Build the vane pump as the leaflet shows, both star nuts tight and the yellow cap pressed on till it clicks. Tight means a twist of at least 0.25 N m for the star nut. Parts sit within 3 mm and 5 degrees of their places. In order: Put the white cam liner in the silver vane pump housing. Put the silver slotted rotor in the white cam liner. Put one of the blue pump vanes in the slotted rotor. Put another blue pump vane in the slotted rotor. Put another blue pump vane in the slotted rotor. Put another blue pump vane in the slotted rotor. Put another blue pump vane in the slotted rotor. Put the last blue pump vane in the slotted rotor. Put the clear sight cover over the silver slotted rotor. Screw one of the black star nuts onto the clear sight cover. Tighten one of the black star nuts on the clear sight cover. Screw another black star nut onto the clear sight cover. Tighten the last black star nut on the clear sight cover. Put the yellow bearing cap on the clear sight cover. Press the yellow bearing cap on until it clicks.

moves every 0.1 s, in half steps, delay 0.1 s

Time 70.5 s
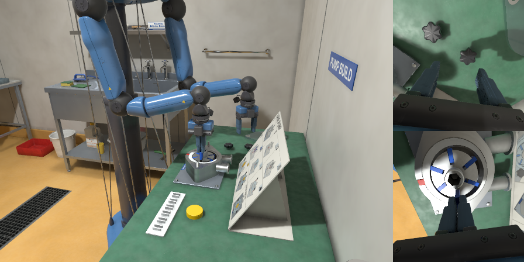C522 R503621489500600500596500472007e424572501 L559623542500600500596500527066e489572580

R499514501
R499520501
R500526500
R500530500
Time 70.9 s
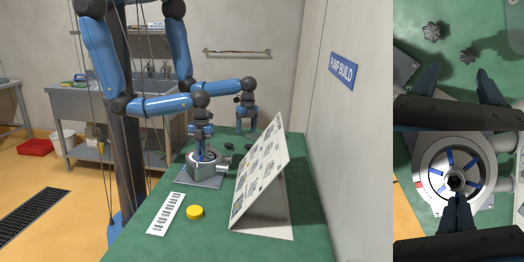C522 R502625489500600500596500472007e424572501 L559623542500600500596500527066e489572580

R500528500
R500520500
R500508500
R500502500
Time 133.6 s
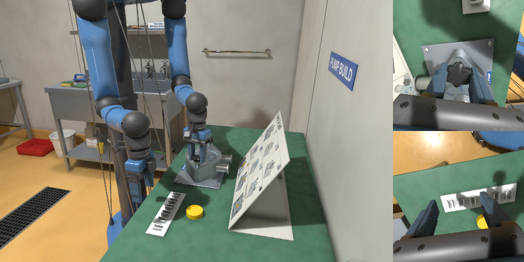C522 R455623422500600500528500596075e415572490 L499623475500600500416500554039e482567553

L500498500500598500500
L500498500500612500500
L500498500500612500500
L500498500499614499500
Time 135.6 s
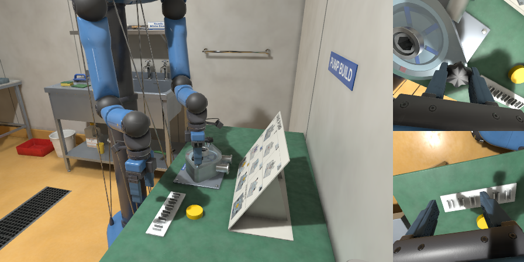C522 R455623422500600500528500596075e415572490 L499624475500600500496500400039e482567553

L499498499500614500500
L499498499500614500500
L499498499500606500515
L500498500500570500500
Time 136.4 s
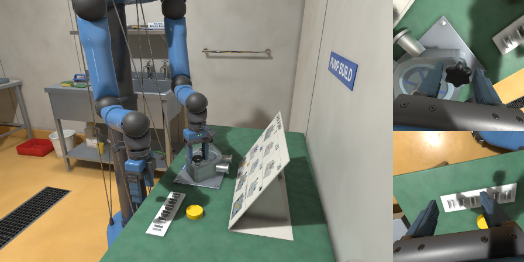C522 R455623422500600500529500596075e415572490 L499624475500600500408500460054e482567553

hold
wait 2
L500500500500452500500
L500500500500404500500
L500500500500388500500
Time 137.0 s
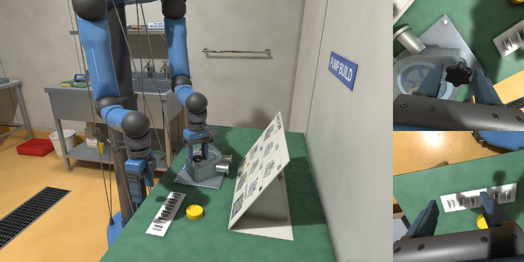C522 R455623422500600500529500596075e415572490 L499624475500600500422500438054e482567553

L500500500500388500500
L500500500500388500500
L500498500500388500500
L499498501500388500500
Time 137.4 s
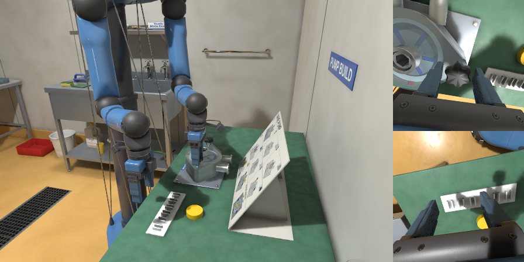C522 R455623422500600500529500596075e415572490 L499624475500600500486500401054e482567553

L499500501500388500500
L500500500500388500500
L500500500500388500500
L500500500500388500500
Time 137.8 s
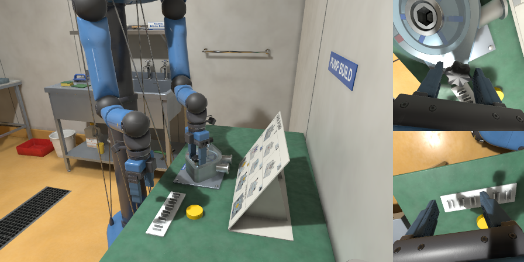C522 R455623422500600500529500596075e415572490 L499624475500600500574500432054e482567553

L500500500500388500500
L500498500500386500500
L500498500500388500500
L500500500500388500500
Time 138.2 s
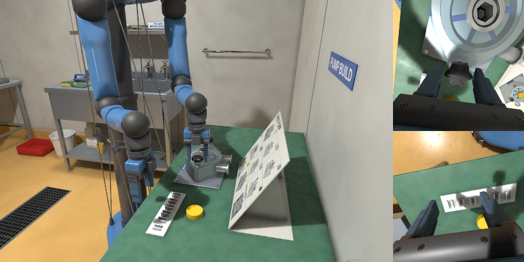C522 R455623422500600500529500596075e415572490 L499624475500600500600500502054e482567553

L500500500500388500500
L500498500499388501500
L499498501499388501500
L499500501500388500500
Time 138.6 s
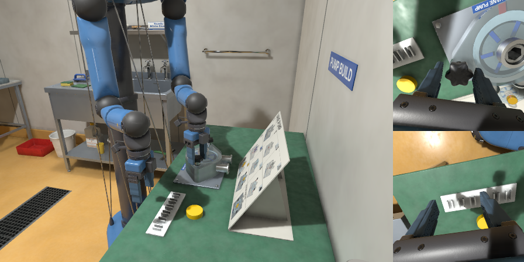C522 R455623422500600500529500596075e415572490 L499624475500600500564500577054e482567553

L500500500500388500500
L500500500500388500500
L500500500500388500500
L500500500500386500500
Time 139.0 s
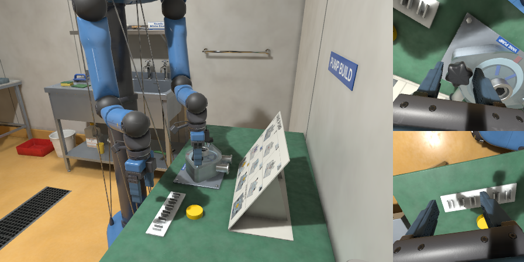C522 R455623422500600500529500596075e415572490 L499624475500600500483500599054e482567553

L500498500500394500460
L500498500500430500460
L500500500500468500460
hold
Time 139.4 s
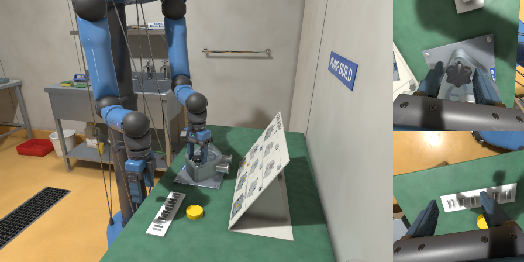C522 R455623422500600500529500596075e415572490 L499624475500600500422500562054e482567553

L499500501500498500460
L500498500499500499490
L500498500500502500490
L500498500500502500490
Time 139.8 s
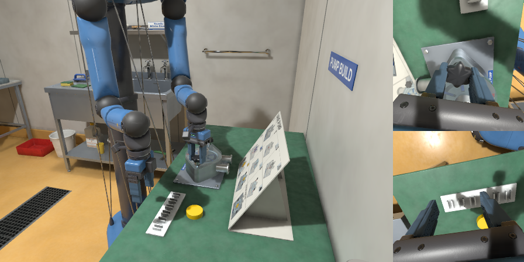C522 R455623422500600500529500596075e415572490 L498624475500600500419500559040e482567553

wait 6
L501498501
hold
hold
L501498501500548500500
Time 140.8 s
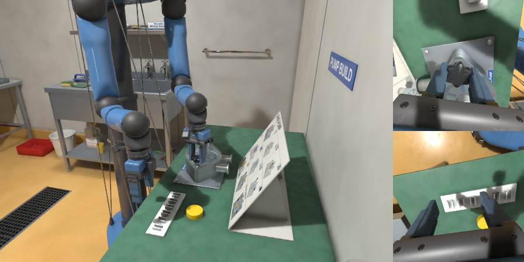C522 R455623422500600500529500596075e415572490 L498624475500600500419500559039e482567553

L501498501500596500500
L501498501500610500500
L501498501500612500500
L503498500500614500500
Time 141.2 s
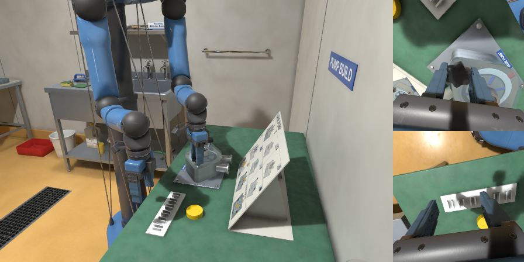C522 R455623422500600500529500596075e415572490 L498624475500600500474500596039e482567553

L503498500500614500500
L503498500500612500500
L501498499500614500500
L501498499500614500500
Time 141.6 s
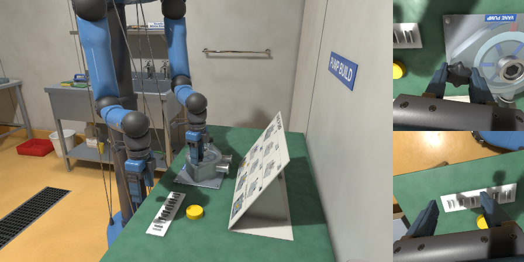C522 R455623422500600500528500596075e415572490 L498624475500600500556500583039e482567553

L501498499500614500500
L501498499500614500500
L501498499500612500500
L501498499500614500500
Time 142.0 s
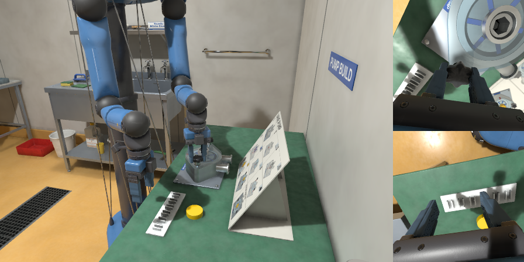C522 R455623422500600500528500596075e415572490 L499624475500600500599500511039e482567553

L501498499500614500500
L501498499500614500500
L501498499500614500500
L499498499500612500500
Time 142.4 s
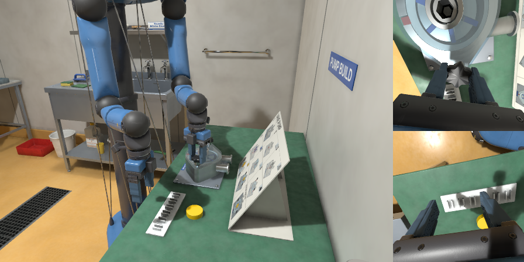C522 R455623422500600500529500596075e415572490 L499624475500600500572500431039e482567553

L499498499500612500500
L499498499500612500500
L500498500500612500500
L500498500500614500500
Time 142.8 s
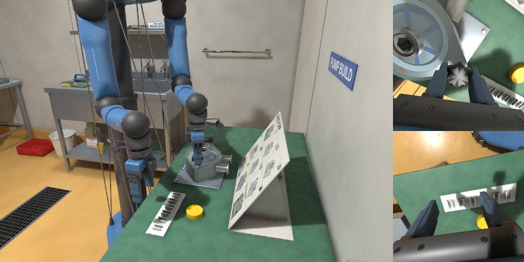C522 R455623422500600500528500596075e415572490 L499624475500600500495500400039e482567553

L500498500500614500500
L500498500500612500500
L500498500500606500515
L500498500500570500500
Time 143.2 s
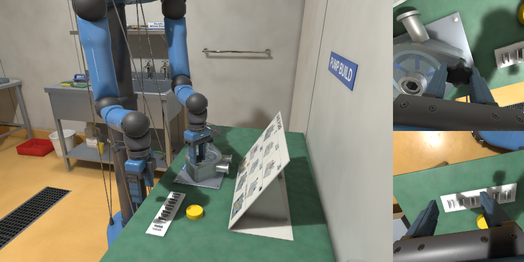C522 R455623422500600500529500596075e415572490 L499624475500600500421500439039e482567553

L500498500500532500500
hold
L499500501500502500500
hold
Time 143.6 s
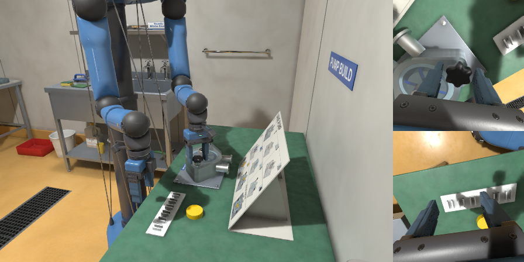C522 R455623422500600500529500596075e415572490 L499624475500600500409500459054e482567553

hold
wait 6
L500500500500452500500
L500500500500404500500
L500500500500390500500
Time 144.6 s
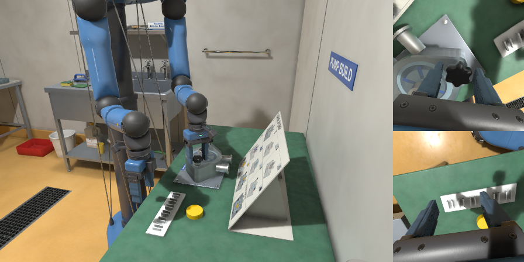C522 R455623422500600500529500596075e415572490 L499624475500600500416500446054e482567553

L500500500500388500500
L499500501500388500500
L499500501500388500500
L500498500500388500500
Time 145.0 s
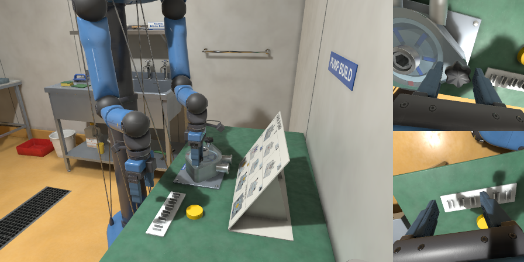C522 R455623422500600500529500596075e415572490 L499624475500600500486500401054e482567553

L500498500500388500500
L500500500500388500500
L500500500500388500500
L500500500500388500500
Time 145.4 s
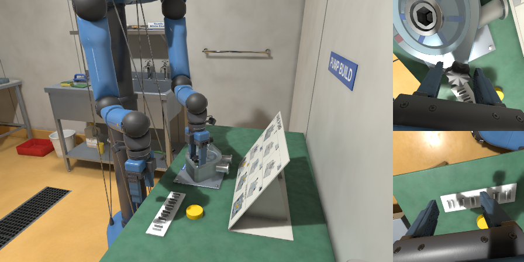C522 R455623422500600500529500596075e415572490 L499624475500600500566500425054e482567553

L500498500500388500500
L500498500500388500500
L500500500500386500500
L499500501500388500500
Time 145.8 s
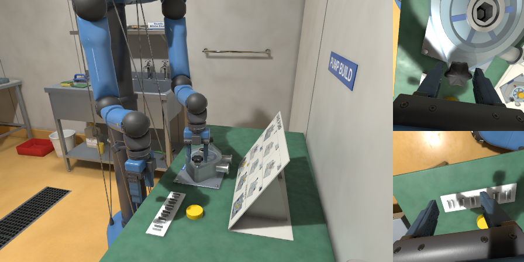C522 R455623422500600500529500596075e415572490 L499624475500600500600500501054e482567553

L499500501500388500500
L501500501500388500500
L501500501500388500500
L500498500499388501500
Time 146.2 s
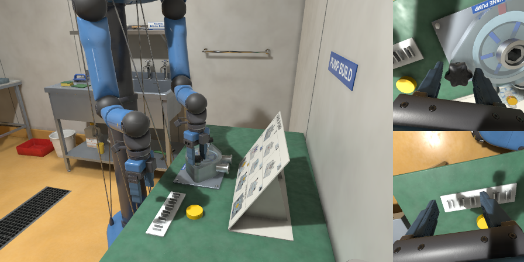C522 R455623422500600500529500596075e415572490 L499624475500600500564500577054e482567553

L500498500499388501500
L500500500500388500500
L500500500500388500500
L500500500500388500500
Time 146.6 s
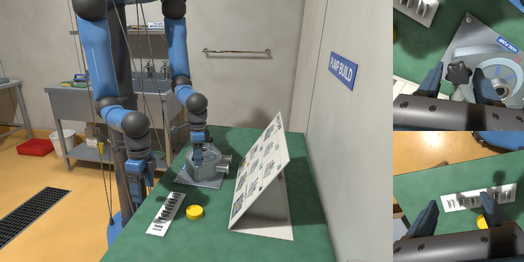C522 R455623422500600500529500596075e415572490 L499624475500600500483500599054e482567553

L499500501500394500460
L499498501500430500460
L500498500500468500460
L500500500
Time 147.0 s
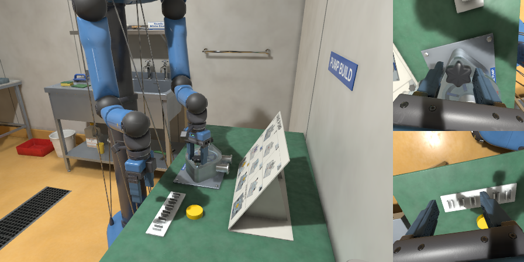C522 R455623422500600500529500596075e415572490 L499624475500600500422500563054e482567553

L500500500500498500460
L500500500500500500490
L500500500500500500490
L500500500500500500490
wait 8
L500500500500548500500
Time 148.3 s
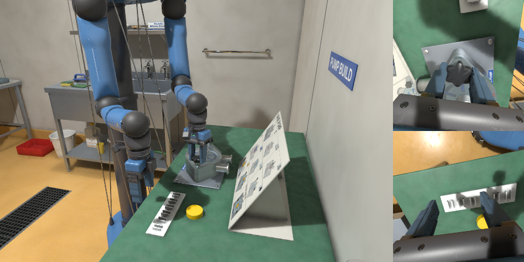C522 R455623422500600500529500596075e415572490 L499624475500600500419500559041e482567553

L500500500500596500500
L500500500500610500500
L500500500500612500500
L500500500500612500500
